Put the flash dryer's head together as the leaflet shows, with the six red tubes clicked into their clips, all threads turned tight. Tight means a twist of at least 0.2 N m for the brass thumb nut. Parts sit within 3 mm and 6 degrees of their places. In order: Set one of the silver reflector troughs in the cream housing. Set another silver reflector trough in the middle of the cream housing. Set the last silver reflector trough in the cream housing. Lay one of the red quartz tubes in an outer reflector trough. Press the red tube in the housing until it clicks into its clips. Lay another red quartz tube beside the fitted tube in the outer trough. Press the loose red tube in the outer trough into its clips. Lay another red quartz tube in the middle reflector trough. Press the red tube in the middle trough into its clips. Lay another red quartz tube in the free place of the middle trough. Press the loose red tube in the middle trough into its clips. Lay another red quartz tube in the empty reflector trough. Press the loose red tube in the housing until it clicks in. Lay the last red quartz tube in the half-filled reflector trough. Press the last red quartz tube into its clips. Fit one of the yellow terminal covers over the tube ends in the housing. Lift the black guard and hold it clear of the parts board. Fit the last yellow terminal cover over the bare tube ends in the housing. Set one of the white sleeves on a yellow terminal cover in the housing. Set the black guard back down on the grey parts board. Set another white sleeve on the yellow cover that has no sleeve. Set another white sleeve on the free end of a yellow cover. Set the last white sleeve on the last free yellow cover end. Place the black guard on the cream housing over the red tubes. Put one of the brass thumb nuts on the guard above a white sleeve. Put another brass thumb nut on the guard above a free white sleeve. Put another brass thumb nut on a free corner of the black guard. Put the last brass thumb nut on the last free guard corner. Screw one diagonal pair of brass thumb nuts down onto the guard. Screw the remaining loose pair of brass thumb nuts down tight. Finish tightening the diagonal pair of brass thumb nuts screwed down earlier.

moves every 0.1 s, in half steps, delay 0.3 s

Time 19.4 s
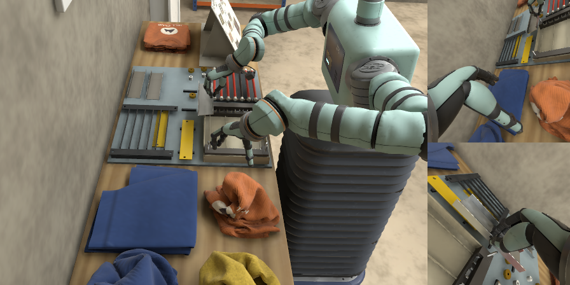C542 R508704542490599500401490496000t514536603i521544605m506544605e551675618 L516669431501600500577500436081t513510603i518411604m503410605e597612384

R528562455e509532464
R516566480e511520488
R506552497e510510504
R502528504e507504507
R502506504e503498503
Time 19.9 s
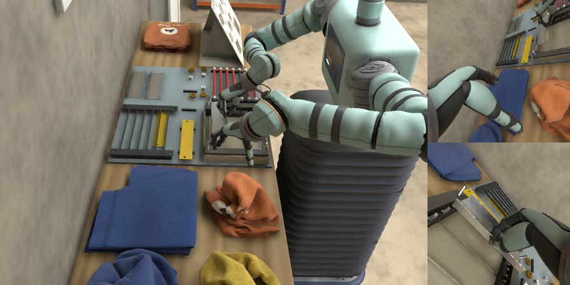C542 R519711523493600500400493494000t514536603i521544605m506544605e546685599 L516669431501600500577500436081t513510603i518411604m503410605e597612384

hold
hold
R501498501
hold
R500506503500502500500
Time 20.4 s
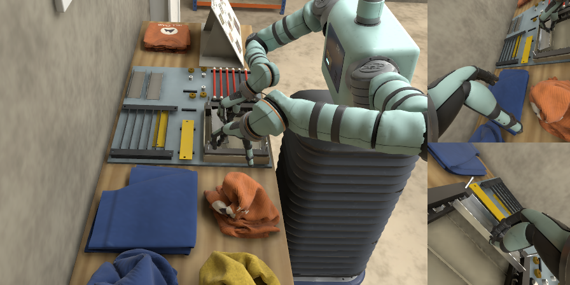C542 R519717523493600500400493494000t514536603i521544605m506544605e548686599 L516669431501600500577500436081t513510603i518411604m503410605e597612384

R499526504500504500500
R500536506500504500500
R502530504
R499518501
R494506500499500501500
R496502502499500507500
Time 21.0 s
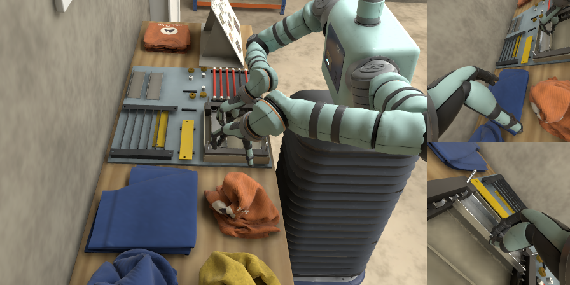C542 R518722524493600500400493496000t514536603i521544605m506544605e549688600 L516669431501600500577500436081t513510603i518411604m503410605e597612384

R503502503501500514500
R504502501501500514500t504531481m498485491
R504500501500500511500e500500500
R503498503499500507500
hold
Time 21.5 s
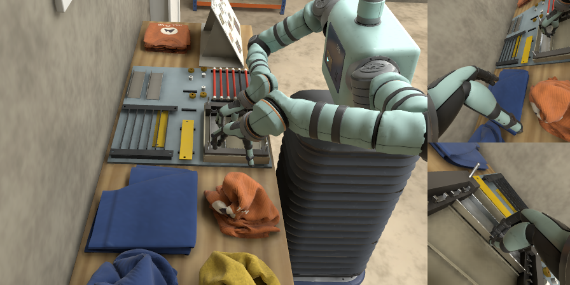C542 R518726524488599500401488496000t514535604i521544605m506544605e550688600 L517669431500600500577500436081t513510603i518411604m503410605e597612384

hold
R500498503t502524487i496487493m499488493
R499498501t501509497i498495498m500496498
Rt500499500i500501500m500501500
R499496501t500499500
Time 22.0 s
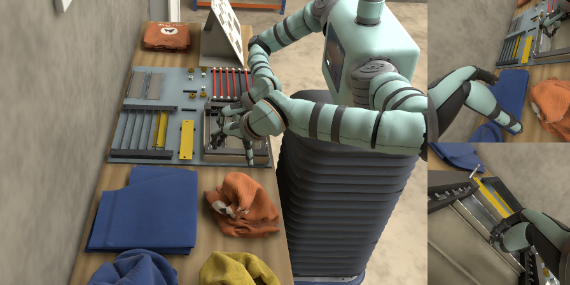C542 R518726524483599500402483496000t514536604i521544605m505544605e551688600 L516669431501600500577500436081t513510603i518411604m503410605e597612384

Rt500499499i500502500m500502500
Rt500499499i500503500m500503500
hold
hold
hold
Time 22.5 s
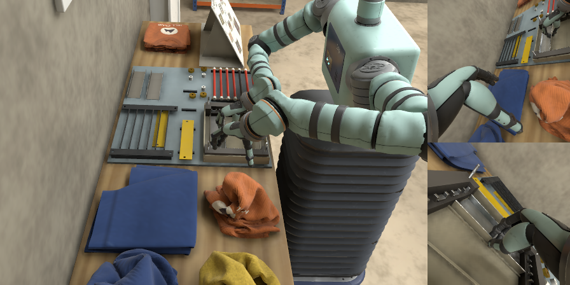C542 R517726524483599500402483496001t514531604i521545605m505545605e550688600 L516669431501600500577500436081t513510603i518411604m503410605e597612384

hold
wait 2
Rt500502500
R503498503
hold
hold
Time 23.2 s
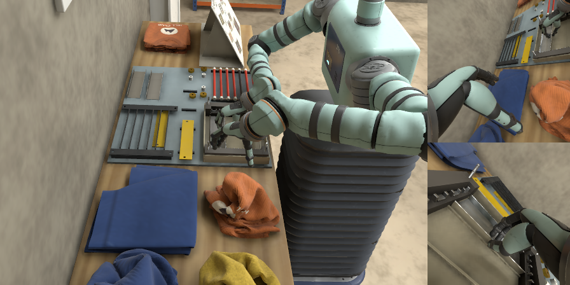C542 R517726524483598500402483496005t514531604i521548605m505548605e550688600 L516669431501600500577500436081t513510603i518411604m503410605e597612384

R500496503
R500490503t500501499
R501464501
R499436504t500499499i500502500m500503500
R488420519t499493500i500507500m500507500e486482509
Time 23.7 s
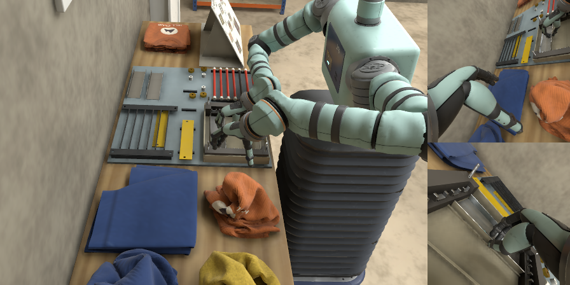C542 R517726524483598500402483496004t514531604i521548605m505548605e551688600 L516669431501600500577500436081t513510603i518411604m503410605e597612384

R473424538t499492501m500507500e483466528
R455454560500502500500i499505500e489452553
R442488574500504500500e501446569
R436506583e510446572
R436512583e515450566
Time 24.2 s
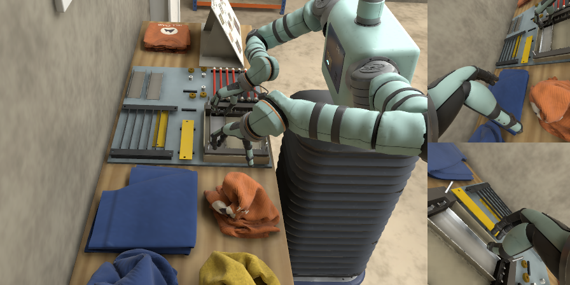C542 R513710530483599500402483496016t513526604i521554605m505554605e548685603 L516669431501600500577500436081t513510603i518411604m503410605e597612384

R436512583500502500500e519456556
R435510582e519460547
R436510580500502503500e518464539
R438512581e515468531
R438512581499502501500
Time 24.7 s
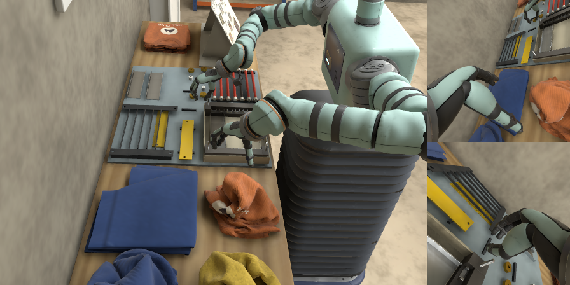C542 R495712552483599500401483498019t513524604i520555605m505555605e551671621 L516669431500600500577500436081t513510603i518411604m503410605e598612384

R436512580
R436510580500502500500
R438510581500504500500
R438512581
R439510577
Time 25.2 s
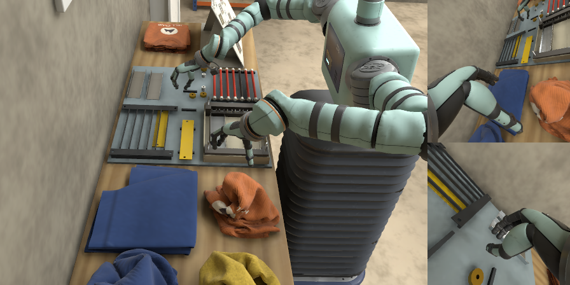C542 R477716573483599500401483500019t513524604i520555605m505555605e555662629 L516669432501600500577500436081t513510603i518411604m503410605e597612384

R451508561500502503500
R468506544
R484502523
hold
hold
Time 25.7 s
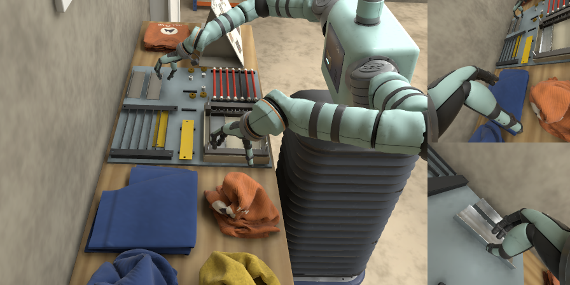C542 R461720593482598500402482502019t513524604i520555605m505555605e553659629 L516669432501600500577500436081t513510603i518411604m503410605e598612384

hold
hold
hold
R501498499
hold
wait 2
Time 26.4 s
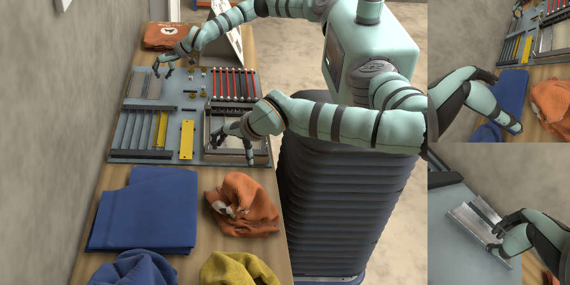C542 R459720595482598500402482502019t513524604i520555605m505555605e553660629 L516669432501600500577500436081t513510603i518411604m503410605e598612384

R499516501
R496534502501498499500
R497534500e490512485
R500526500
R500512500
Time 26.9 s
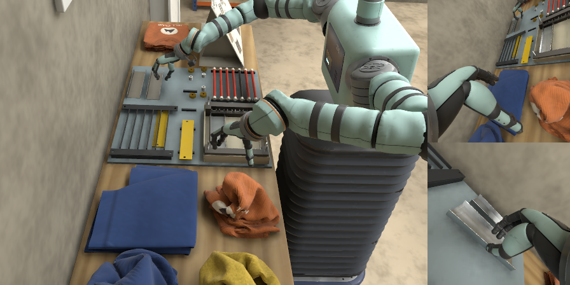C542 R459723595482598501402482502019t513524604i520555605m505555605e552661628 L517669432500600500577500436081t513510603i518411604m503410605e598612384

hold
hold
R503496500t500502500i500498500m500497500
Rt500504500i500496500m500495500
hold
Rt500503500i500496500m500495500
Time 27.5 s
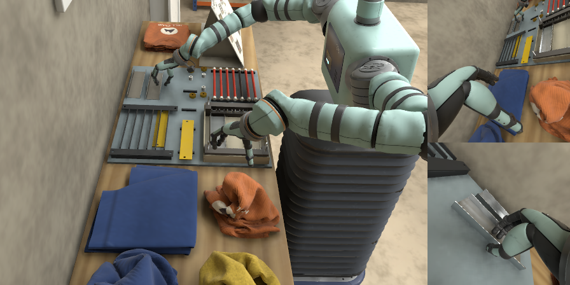C542 R458728595483599501401483501019t513524604i520555605m505555605e551663626 L516669432501600500577500436081t513510603i518411604m503410605e598612384

Rt500503500i500496500m500495500
Rt500503500i500496500m500495500
Rt499503500i500496500m500495500
Rt499503500i500496500m500495500
Rt500503500i500496500
